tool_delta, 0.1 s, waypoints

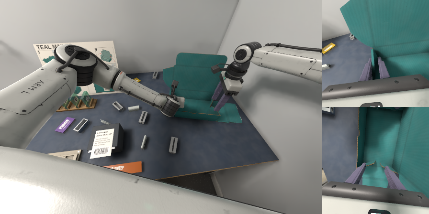R 292 433 367, -2 100 -3, 17 3 99, 73. L 60 473 449, 10 62 78, 99 0 -12, 20. Base. Head 12 52. Camera 512, 0 79 62, 100 0 0

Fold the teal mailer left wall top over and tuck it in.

R494499520501498500502 L502495510501510501499 B500500500 E499500
